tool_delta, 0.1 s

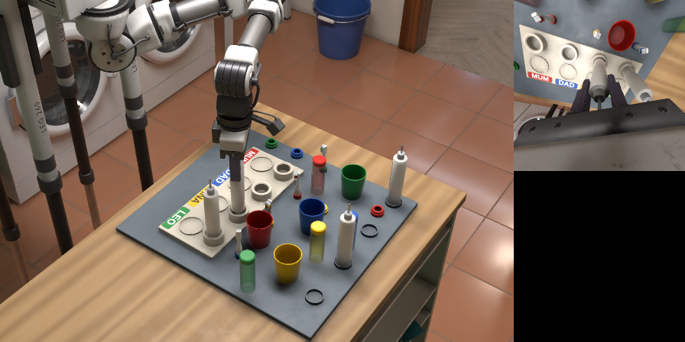R -47 992 1137, 0 100 0, -12 0 -99, 29. Base. Camera 1151, 0 66 75, 100 1 0

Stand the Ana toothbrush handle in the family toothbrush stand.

R500501514500500500494 B500500500
